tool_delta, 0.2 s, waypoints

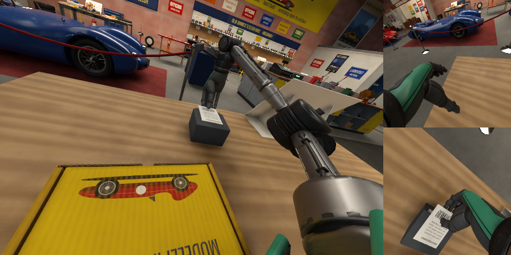R 123 211 498, 5 77 -64, -6 64 76, 26, tips 15 27 124, 21 67 125, 4 68 125, -13 68 122, -27 70 109. L -366 41 193, 18 92 34, 73 10 -67, 96, tips 15 10 124, 21 -104 125, 4 -104 125, -12 -105 122, -28 -101 104. Base. Head -40 14. Camera 1072, 15 54 83, 96 -27 0

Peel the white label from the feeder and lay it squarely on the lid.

R500499499500500500492t500503500i500495500m500495500r500495500l500495500 L500500500t500500500i500500500m500499500r500500500l500499500 B500500500
